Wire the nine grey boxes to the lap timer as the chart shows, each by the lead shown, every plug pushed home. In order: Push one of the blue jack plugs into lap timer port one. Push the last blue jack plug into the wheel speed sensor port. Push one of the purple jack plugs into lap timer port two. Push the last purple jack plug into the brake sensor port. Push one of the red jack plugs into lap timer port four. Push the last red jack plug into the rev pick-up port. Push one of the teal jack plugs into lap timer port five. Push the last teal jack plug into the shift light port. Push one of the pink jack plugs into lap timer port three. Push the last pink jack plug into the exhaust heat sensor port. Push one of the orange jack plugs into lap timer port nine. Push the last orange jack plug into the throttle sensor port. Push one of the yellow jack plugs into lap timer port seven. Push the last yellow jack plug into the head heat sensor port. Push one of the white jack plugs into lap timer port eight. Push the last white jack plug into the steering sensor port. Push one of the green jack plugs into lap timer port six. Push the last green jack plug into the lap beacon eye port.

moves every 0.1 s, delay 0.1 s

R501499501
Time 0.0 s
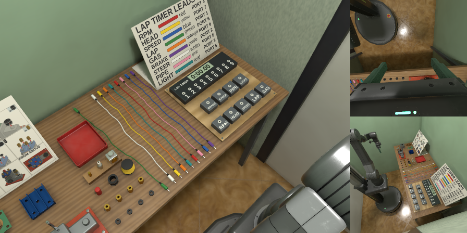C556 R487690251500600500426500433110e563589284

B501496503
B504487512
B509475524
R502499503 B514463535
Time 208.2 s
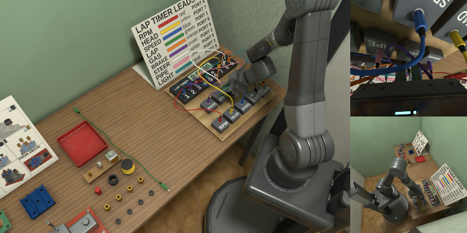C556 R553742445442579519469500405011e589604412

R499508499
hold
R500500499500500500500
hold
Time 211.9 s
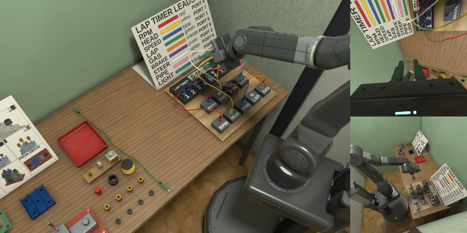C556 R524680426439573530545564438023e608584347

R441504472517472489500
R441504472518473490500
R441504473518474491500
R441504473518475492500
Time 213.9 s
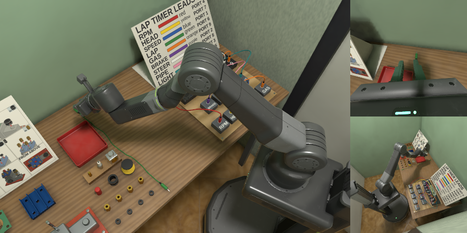C556 R410724414435567536552504585023e519627370

R480545530504500500500
R485539524
R491530517500501501500
R496522511
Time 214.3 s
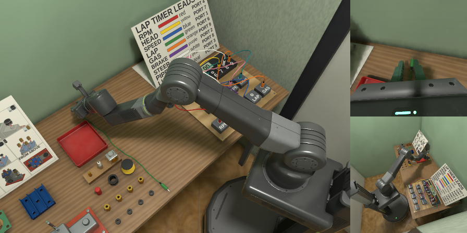C556 R401742424435565539551500586023e509648378

R500511506
R501504503500501500500
hold
hold
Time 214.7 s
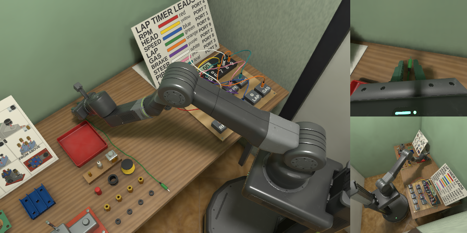C556 R400746427435565539552500585023e507653380

R500507502
R497514503
R496517503500499500500
R496515503
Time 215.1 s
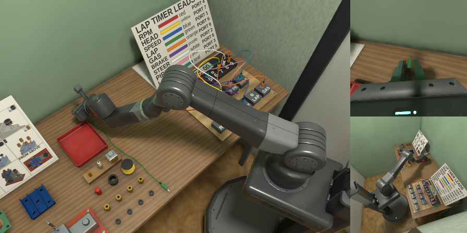C556 R398751427435565539552500585023e505657380

R498511503
R499506501
R501503500
hold
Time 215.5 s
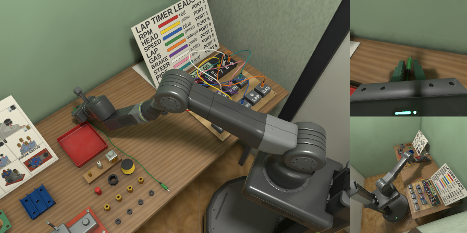C556 R397755428435565539551500586023e504662381

hold
R502501500500500500477
hold
hold
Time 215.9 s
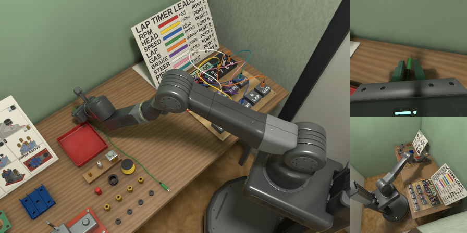C556 R397755428435565539551500586023e504662381

hold
hold
hold
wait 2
R503491498
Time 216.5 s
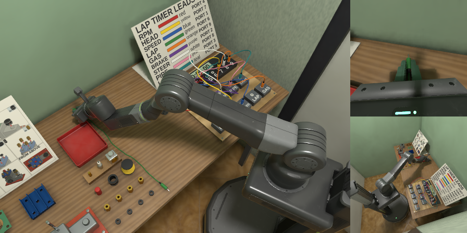C556 R397755428435565539551500586011e504662381

R505479496499500499500
R507464493500501498500
R509453491502503499500
R513446492504505499500
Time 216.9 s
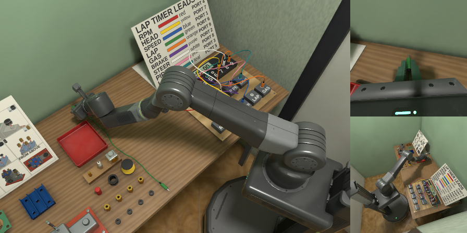C556 R398746427436566539551500586011e506655378

R517442494504506498500
R525444497503508497500
R534449501502510495500
R544458508501511493500
